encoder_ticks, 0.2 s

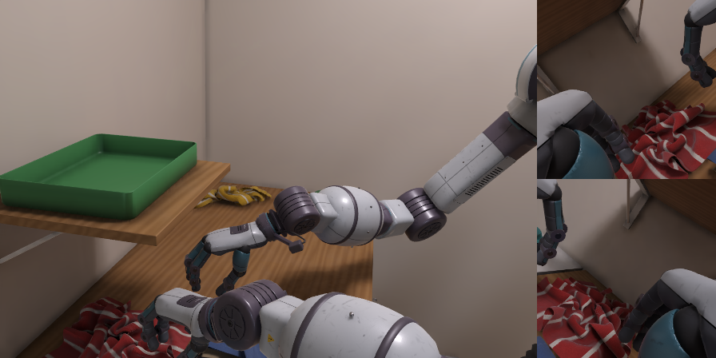R joints 49 9 -48 93 0 -58 36, 773 141 107, 33 12 -94, 88 31 35, 35, tips 21 30 153, 30 85 154, 6 86 154. L joints 45 57 -41 96 52 -28 12, 769 347 107, 33 -14 -93, -87 33 -36, 35, tips 21 -30 154, 30 -86 155, 6 -86 155. Torso joints 525. Base. Camera 468 974 669, 20 -92 -33, -97 -23 4
2605,2152,1506,3101,2046,1384,2455,35,21,30,153,30,85,154,6,86,154,2557,2700,1578,3139,2637,1732,2180,35,21,-30,154,30,-86,155,6,-86,155,525,0,0,2048

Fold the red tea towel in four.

2622,2148,1503,3061,2056,1410,2455,35,21,31,153,29,85,154,6,86,154,2579,2676,1563,3098,2648,1735,2155,35,21,-31,153,29,-85,155,6,-85,155,525,0,0,2048
